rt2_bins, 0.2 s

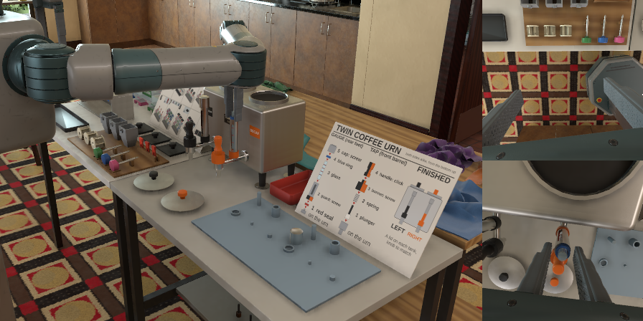R 685 -152 253, 0 0 -100, -14 -99 0, 35. L 420 473 431, 0 0 -100, 0 -100 0, 128. Base. Camera -402 -1267 790, 65 64 -41, 71 -71 1

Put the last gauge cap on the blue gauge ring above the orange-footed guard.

0 128 127 147 128 128 128 186 128 128 128 128 128 128 0 128 128 128
